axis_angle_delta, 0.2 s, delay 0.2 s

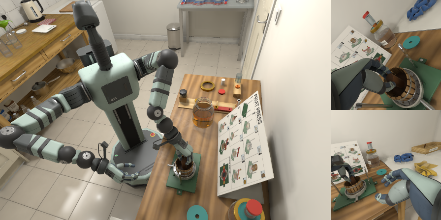R 520 -119 151, 5 82 -56, 100 -7 -1, 30, tips 12 18 104, 20 61 106, 5 61 105, -8 34 55. L 583 94 101, 8 -8 -99, -88 -47 -3, 16, tips 12 -23 104, 20 -53 105, 4 -50 106, -9 -36 47. Base. Camera 920 -127 894, -61 29 -74, 53 84 -10

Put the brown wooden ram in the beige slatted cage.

right position: 0.0 0.0 0.0; gripper: 3.0; thumb: 0.0 0.0 0.0; index: 0.0 0.0 0.0; middle: 0.0 0.0 0.0; ring: 0.0 0.0 0.0
left position: -0.1 0.0 -1.2; gripper: 0.1; thumb: 0.2 -1.7 -0.5; index: -0.2 1.0 -0.3; middle: 0.0 0.8 -0.4; ring: 0.0 0.1 0.0
base: 0.0 0.0 0.0
